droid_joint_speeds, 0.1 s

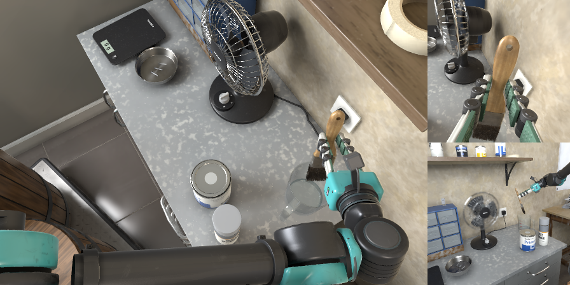R joints -48 44 116 62 84 -87, 579 697 325, -58 67 -47, 75 66 0, 23. Camera 598 335 987, -28 28 -92, 76 65 -3

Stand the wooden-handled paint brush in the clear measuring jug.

[0.01, 0.13, 0.22, 0.00, 0.01, -0.01, 1.00]
